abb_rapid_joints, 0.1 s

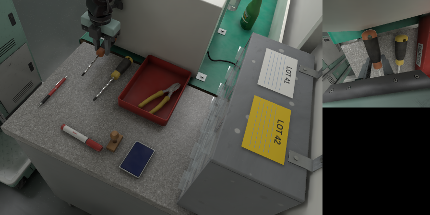R joints -24 42 15 116 -24 25 -34, 585 138 58, 0 0 -100, 100 0 0, 28. Torso joints 643. Camera 944 -415 676, -11 57 -82, 91 39 14
MoveAbsJ [-23.6,41.7,14.7,116.2,-23.9,24.8,-33.6], vmax, fine, tool0;
g_MoveTo 28.3;
Set_torso [643.0];

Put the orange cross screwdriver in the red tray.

MoveAbsJ [-18.2,41.6,17.8,108.9,-22.2,32.7,-39.0], vmax, fine, tool0;
g_MoveTo 0.0;
